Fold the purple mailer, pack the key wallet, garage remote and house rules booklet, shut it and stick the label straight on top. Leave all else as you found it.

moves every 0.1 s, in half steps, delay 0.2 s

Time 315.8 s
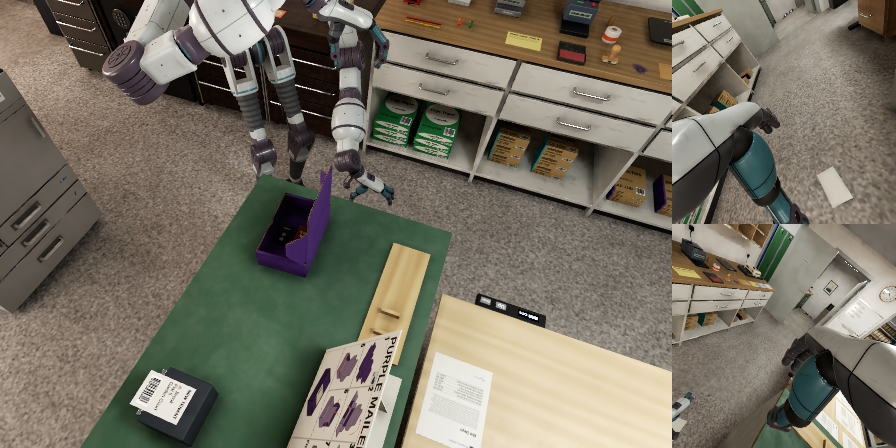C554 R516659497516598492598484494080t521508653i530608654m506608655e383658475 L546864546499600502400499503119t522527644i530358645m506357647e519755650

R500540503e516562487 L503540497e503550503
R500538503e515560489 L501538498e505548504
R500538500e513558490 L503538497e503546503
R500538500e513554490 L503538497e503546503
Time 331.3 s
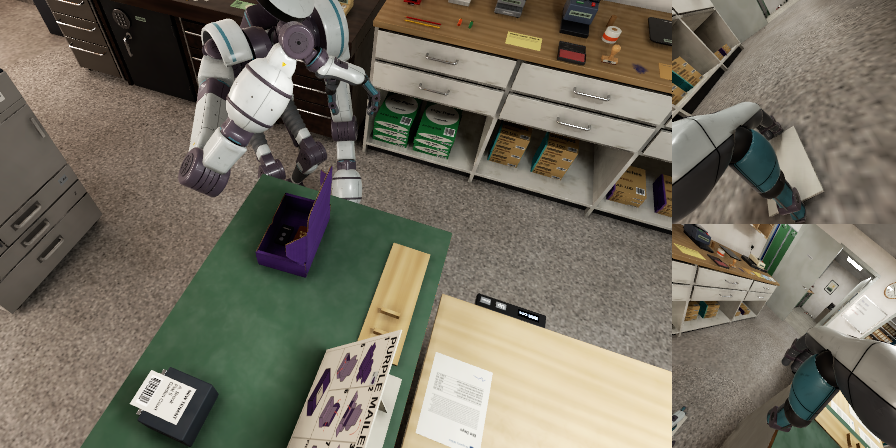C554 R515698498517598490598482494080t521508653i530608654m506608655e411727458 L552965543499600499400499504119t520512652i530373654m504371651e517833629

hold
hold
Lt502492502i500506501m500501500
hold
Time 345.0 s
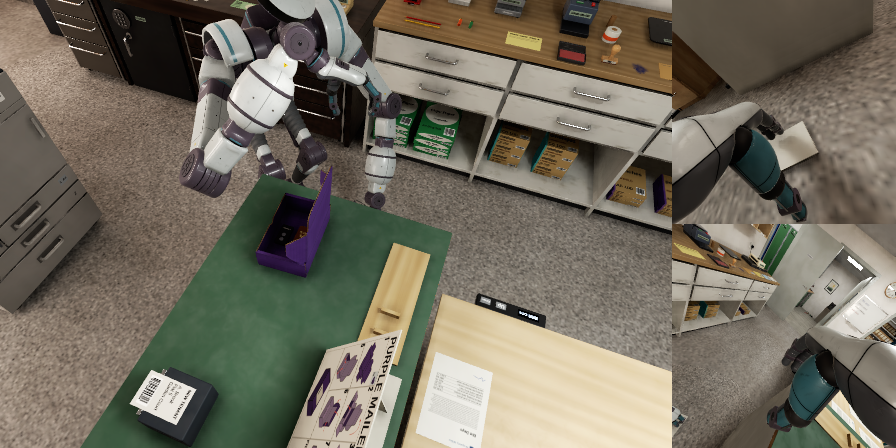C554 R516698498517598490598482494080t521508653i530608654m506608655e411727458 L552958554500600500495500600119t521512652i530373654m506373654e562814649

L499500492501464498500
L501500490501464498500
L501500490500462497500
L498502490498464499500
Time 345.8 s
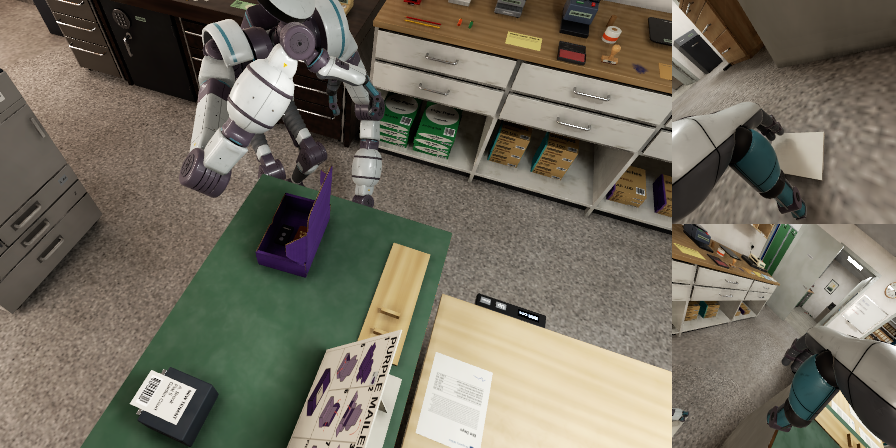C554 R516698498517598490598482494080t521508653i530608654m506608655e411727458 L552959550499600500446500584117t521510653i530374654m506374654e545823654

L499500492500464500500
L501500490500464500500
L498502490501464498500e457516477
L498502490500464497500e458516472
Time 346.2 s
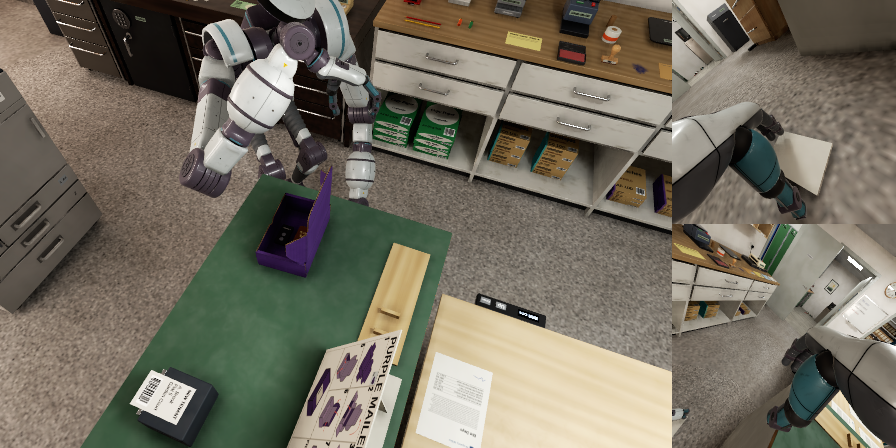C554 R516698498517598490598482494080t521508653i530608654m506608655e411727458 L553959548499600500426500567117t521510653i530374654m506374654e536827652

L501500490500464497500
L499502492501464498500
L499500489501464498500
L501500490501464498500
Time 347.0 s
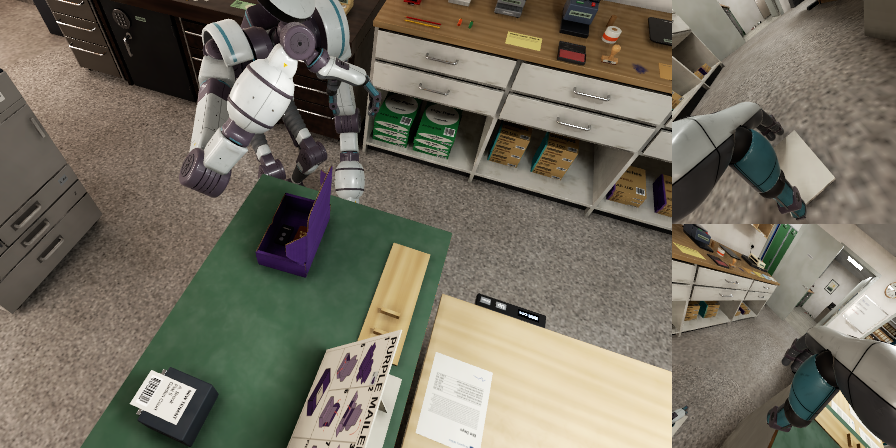C554 R516698498517598490598482494080t521508653i530608654m506608655e411727458 L553959545499600499402499522117t521510653i530374654m506374654e520833641

hold
L498500499
hold
Lt500497500i500503500m500502500
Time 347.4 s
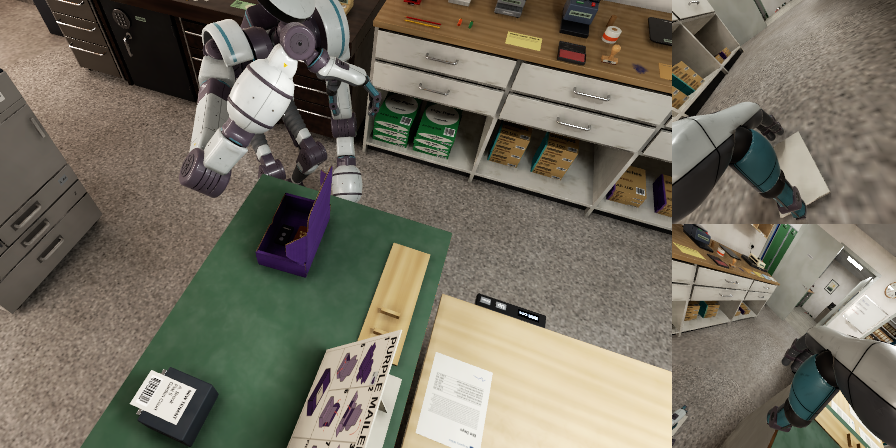C554 R516698497517598490598482494080t521508653i530608654m506608655e411727458 L553959543500600500400500505117t521510653i530374654m506374654e516833636

L500508500501498498500t500494500i500506500m500505500
L500514500500498497500t500491500i500509500m500509500
L500518500t500490500i500510500m500511500
L502518501t500489500i500510500m500511500
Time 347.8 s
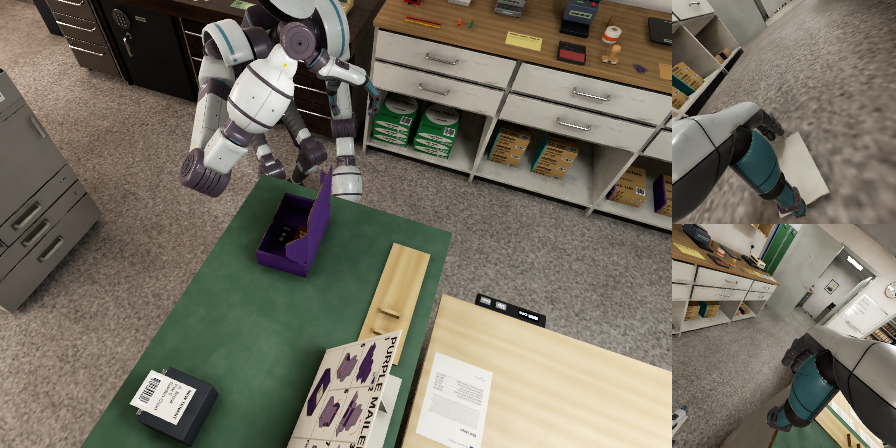C554 R516698498517598490598482494080t521508653i530608654m506608655e411727458 L553960543500600500400500505111t522507653i530377655m506376654e516833635

L500514500t500494500i500505500m500505500
L498508499t500494500i500505500m500505500
Lt500496500i500501500m500501500
Lt500492500i500503500m500503500
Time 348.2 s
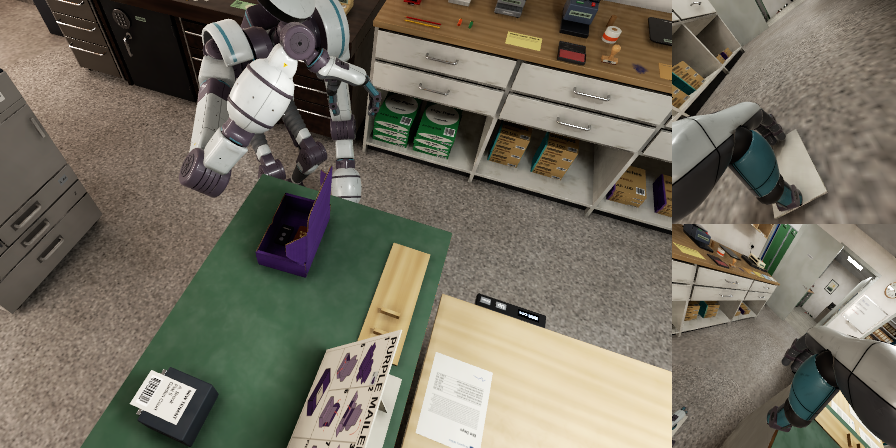C554 R516698498517598490598482494080t521508653i530608654m506608655e411727458 L553963543501600500400501505089t521497653i530389655m506387654e515833632

Lt501488501i500505500m500504500
Lt501487501i500506500m500505500
Li500506500m500505500
Lm500504500
Lt501493500i500501500
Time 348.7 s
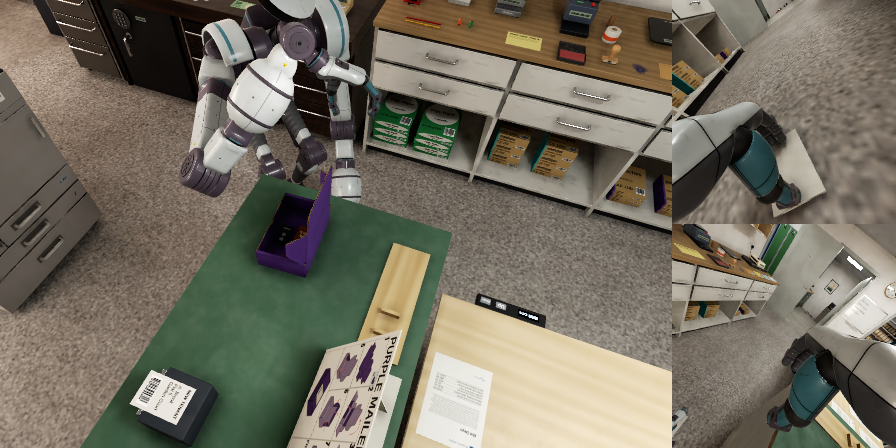C554 R516698498517598490598482494080t521508653i530608654m506608655e411727458 L552963543501600500400501505081t520493653i530394655m506390654e515833632

Lt501496500i500499500
Lt501498500i500498500
Lt501499500m500500501
Lt501500500i500497500
Lm500499500
Li500498500
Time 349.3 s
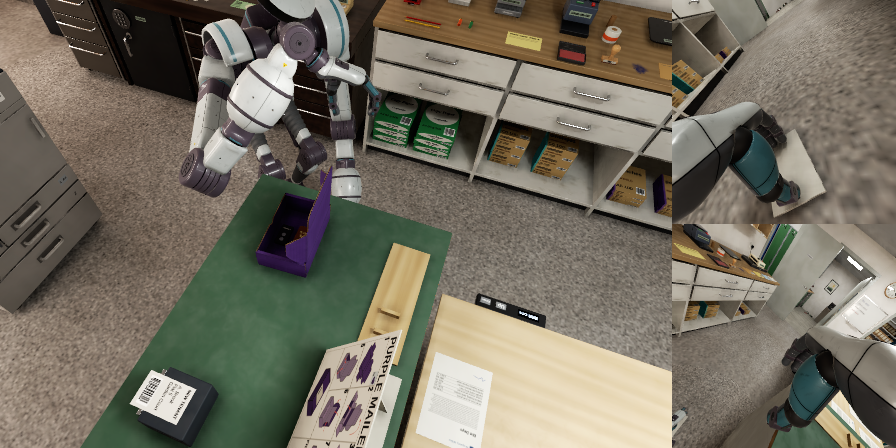C554 R516698498517598490598482494080t521508653i530608654m506608655e411727458 L553963543500600499400500505076t521491653i530395655m506394654e515833632

Lt501500500
L500506503
L500500503
L500494503
L499490502t500501500i500499500
L500488500
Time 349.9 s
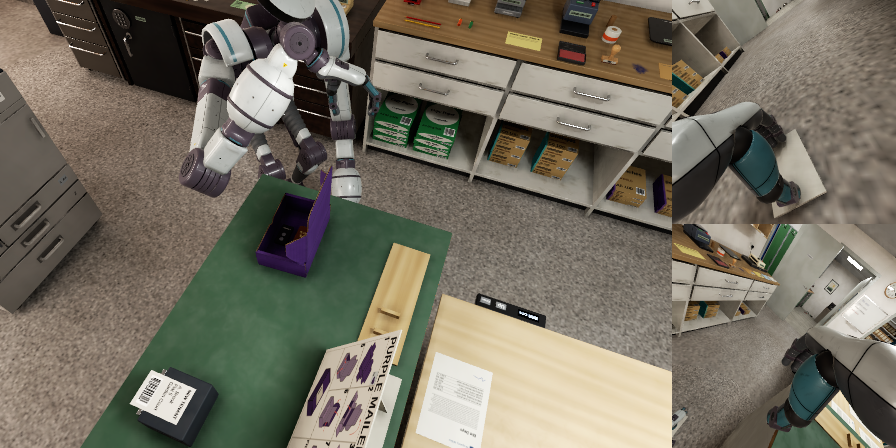C554 R516698498517598490598482494080t521508653i530608654m506608655e411727458 L553963543500600500400500505078t522491653i530393655m506393654e515833632

hold
hold
hold
hold
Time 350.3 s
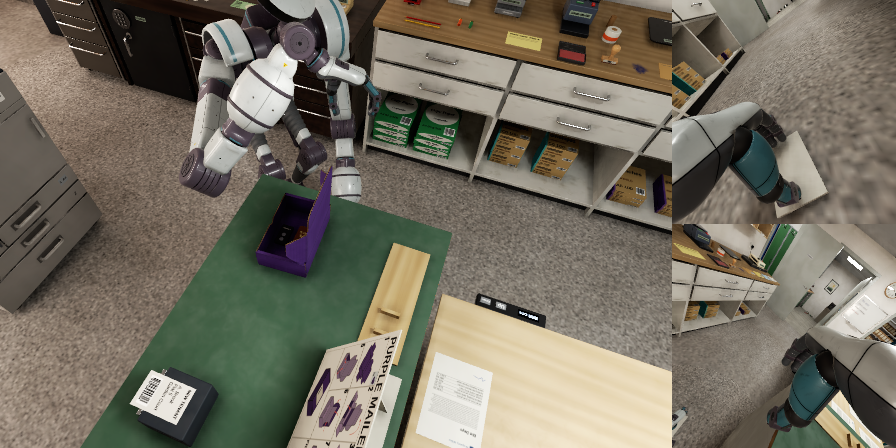C554 R516698498517598490598482494080t521508653i530608654m506608655e411727458 L553961543501600500400501505079t522492653i530392655m506393654e515834634

Li500499500m500499501
Lt500507500i500491498m500496500
Lt499519499i500479495m500488498
Lt497539490i500459484m500466489
Lt503544480i500460480m500456481
Lt504533480i500473484m500461480
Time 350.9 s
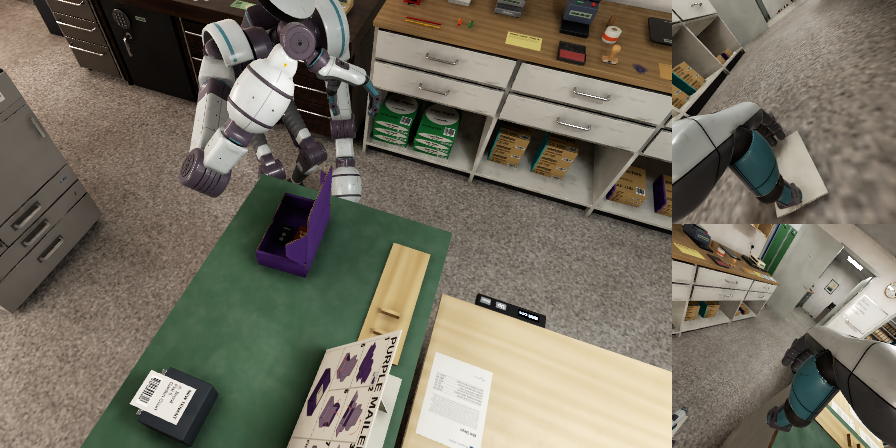C554 R516698498517598490598482494080t521508653i530608654m506608655e411727458 L553961543501600500400501505093t521499653i530383653m506388654e515834634

Lt502517485
Lt498508492i500494495
hold
Lt499501498
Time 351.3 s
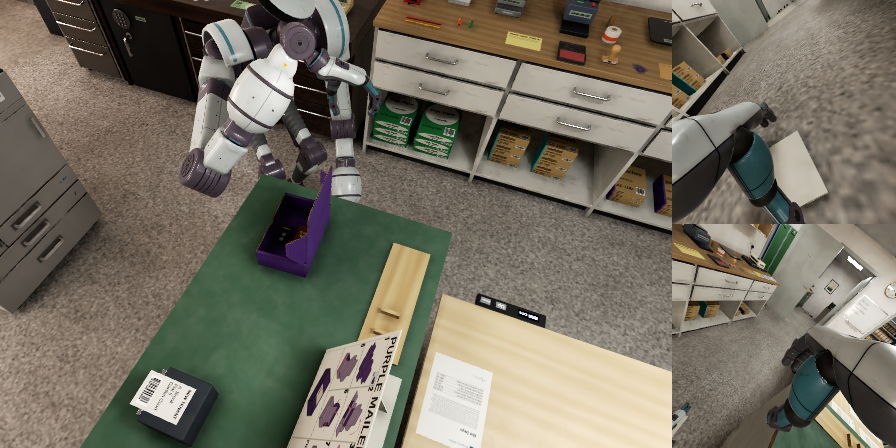C554 R516698498517598490598482494080t521508653i530608654m506608655e411727458 L553961543501600500400501505119t524542634i530345634m506342634e515834634

Lt499494505i500502502m500503502
L500502500t500489509i500506506m500506506
L500504500i500509509m500509509
Lt500490507i500511510m500511510
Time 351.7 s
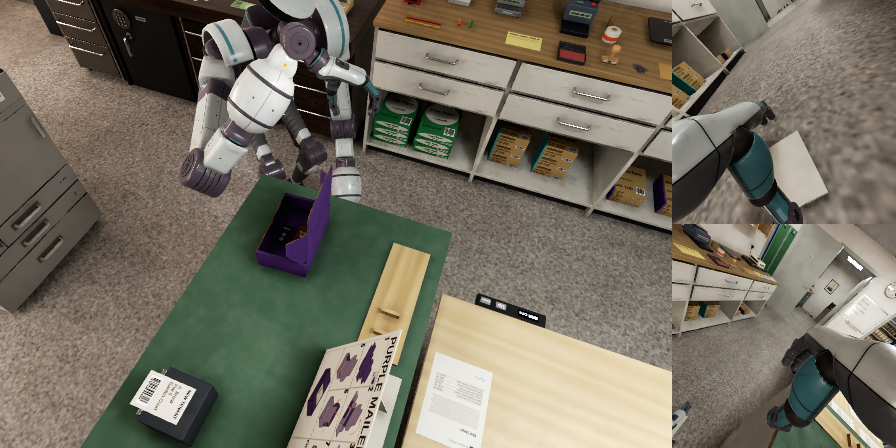C554 R516698498517598490598482494080t521508653i530608654m506608655e411727458 L553961543501600500400501505119t522543631i530341631m506340632e515834634

Lt500491506i500511509m500512509
Li500512509m500512509
Lt500495503i500511508m500511508
Lt500497502i500505504m500505504
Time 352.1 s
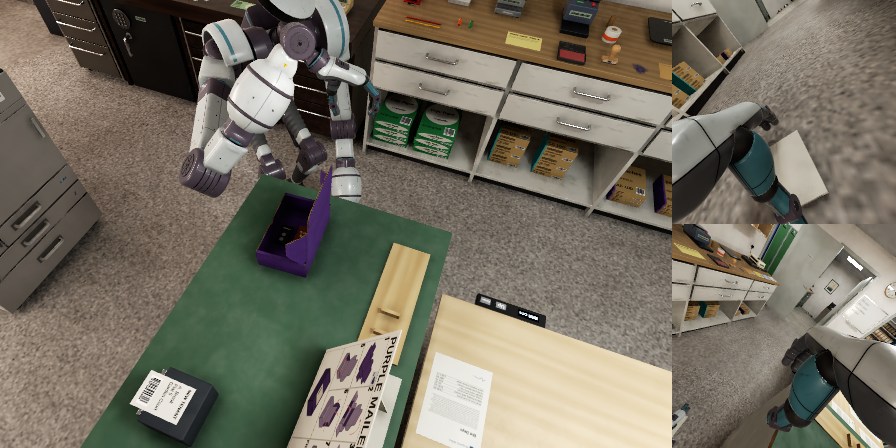C554 R516698498517598490598482494080t521508653i530608654m506608655e411727458 L553961543501600500400501505119t521530642i530353642m506352643e515834633

Lt500498501i500506503m500505503
Lt500497502
Lt500497502i500502501m500501500
Lt500497500i500505502m500503500
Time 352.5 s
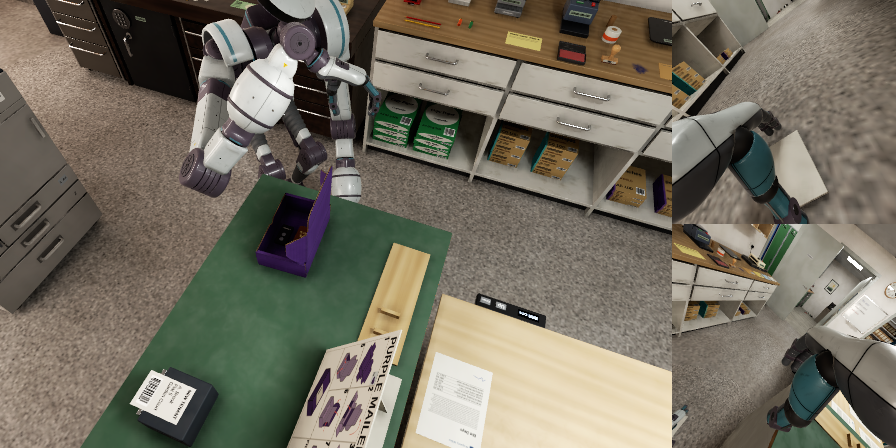C554 R516698498517598490598482494080t521508653i530608654m506608655e411727458 L553961543501600500400501505119t521524646i530362649m506362650e515834633

Lt500498501i500500501m500501501
Lt500497501i500501500m500501500
Lt500491503i500504501m500502501
Lt500499501i500499499m499500500
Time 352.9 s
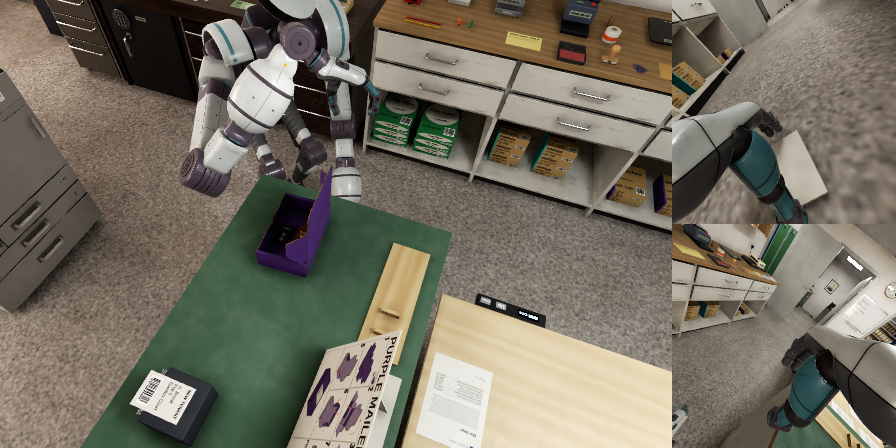C554 R516698498517598490598482494080t521508653i530608654m506608655e411727458 L553961543501600500400501505119t521520648i530367651m506365651e515834633

Li500498499m500499500
L500506500
L500510500
L498508499
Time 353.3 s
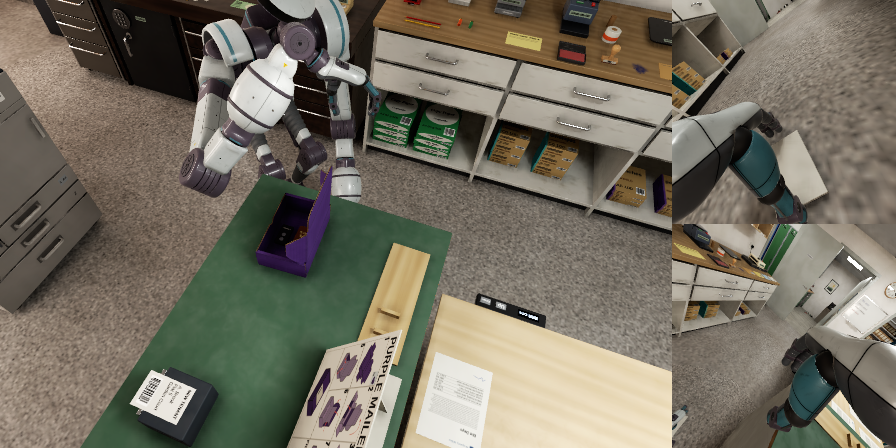C554 R516698498517598490598482494080t521508653i530608654m506608655e411727458 L553961543501600500400501505119t521517650i530366651m506365652e515834633

hold
L500500500
hold
hold
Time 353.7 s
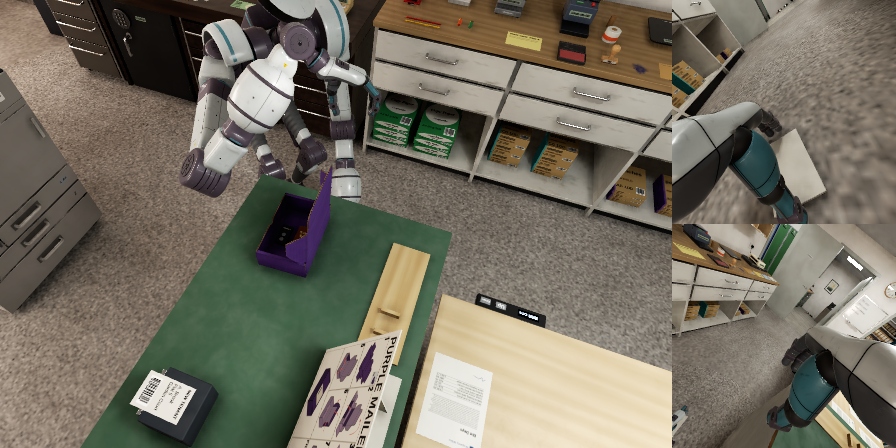C554 R516698498517598490598482494080t521508653i530608654m506608655e411727458 L553963543501600500400501505119t521519649i530366650m506365652e515834632

Lt500499500i500499499
L500506500t500496502i500502501m500504502
L500510500t500493504i500506504m500507503
L500510500t500490504i500509505m500510503
L500506500t500489502i500510503m500511501
Lt500495501i500511501m500511500
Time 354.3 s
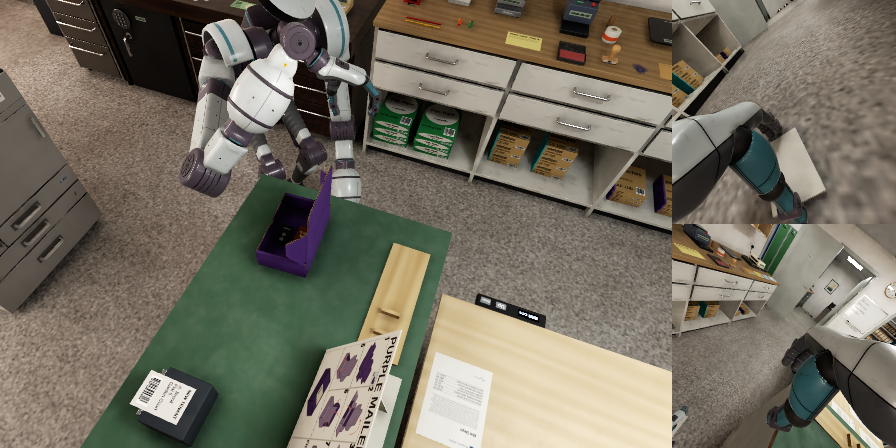C554 R516698498517598490598482494080t521508653i530608654m506608655e411727458 L553964543501600500400501505119t521515651i530368652m506369654e515834631

Lt500502499i500501500m499500500
Lt500498501m500499501
Lt500495502
Lt500490503i500504501m500505500
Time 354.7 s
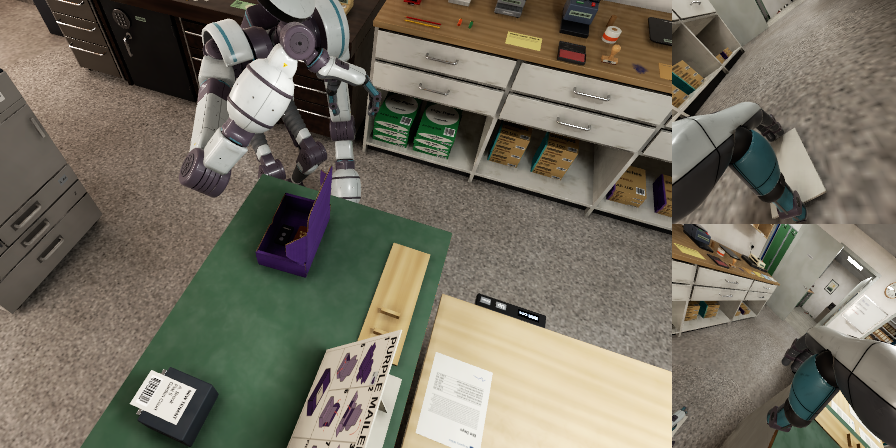C554 R516698498517598490598482494080t521508653i530608654m506608655e411727458 L553964543501600500400501505119t521514651i530375654m506375654e515833630

Li500506501
Lt500492502i500506501m500506500
hold
hold
L502504501
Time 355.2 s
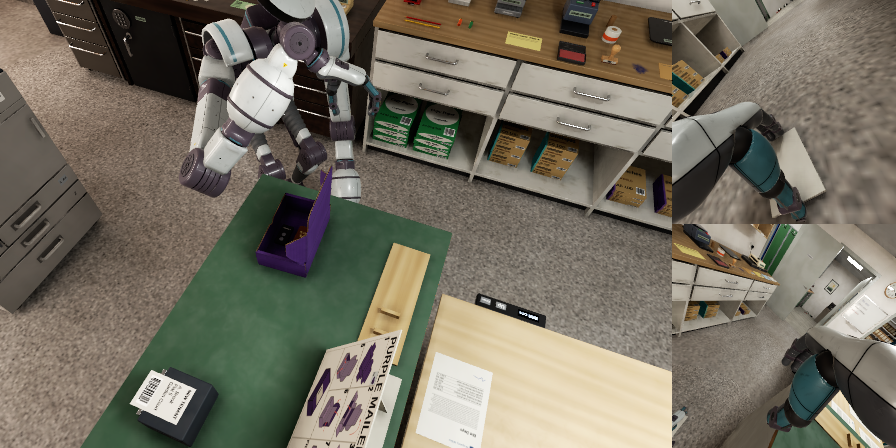C554 R516698498517598490598482494080t521508653i530608654m506608655e411727458 L553964543501600500400501505117t521512652i530375654m506375654e515834630

L502506501
hold
L499508502
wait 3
L499500502
L499494502
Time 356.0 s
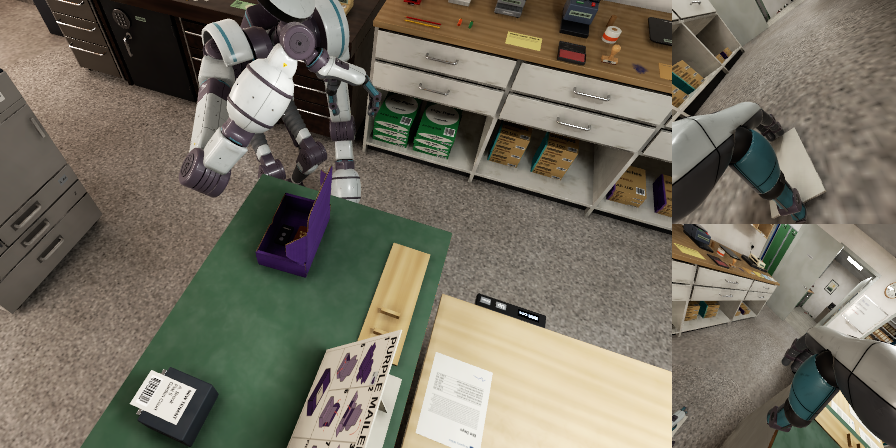C554 R516698498517598490598482494080t521508653i530608654m506608655e411727458 L553965543501600500400501505118t521513652i530375654m506375654e514833630

L502488501
L502484501
L502482501i500503500m500502500
L499484502i500502500
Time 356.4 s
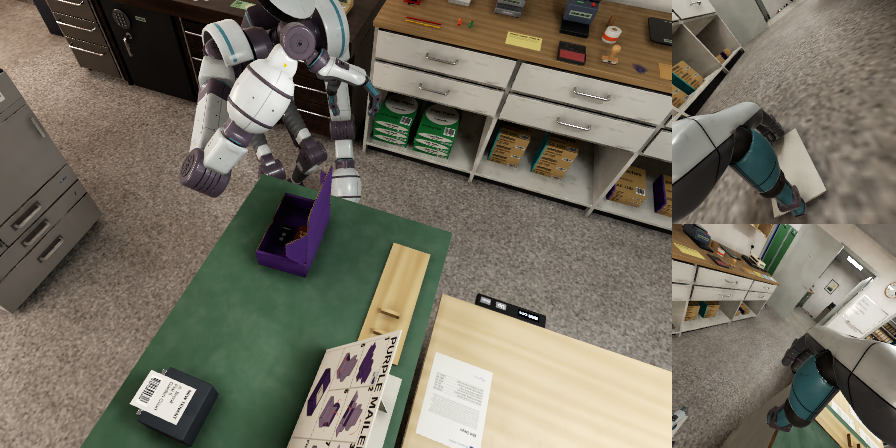C554 R516698498517598490598482494080t521508653i530608654m506608655e411727458 L553963543501600500400501505107t521506654i530379655m506379655e515834632

L500490500t500504499i500498499m500501500
Lt500500499i500500499m500502500
Lt500499499i500501500
L500500500t500497500
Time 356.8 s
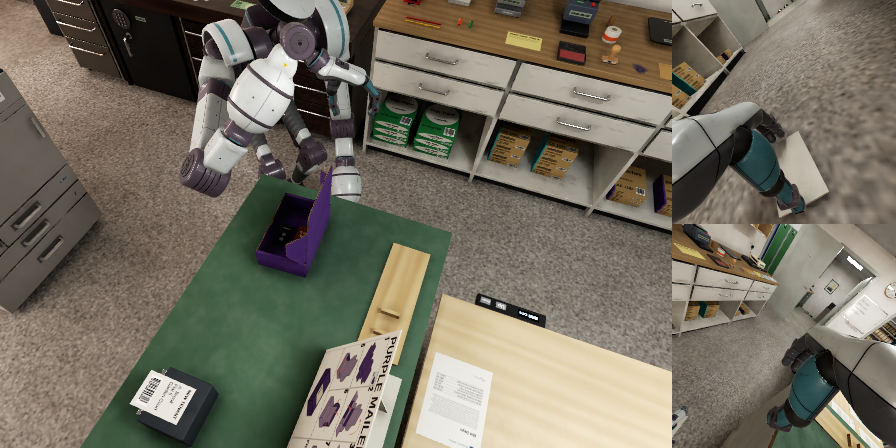C554 R516698498517598490598482494080t521508653i530608654m506608655e411727458 L553960543501600500400501505106t521506654i530380655m506380655e515834635

Lt500501500
Lt500503500i499499500m500504500
Lt500504500i497496500m500523493
Lt500506499i494493499m501552473
Lt500506498i493494499m502554451
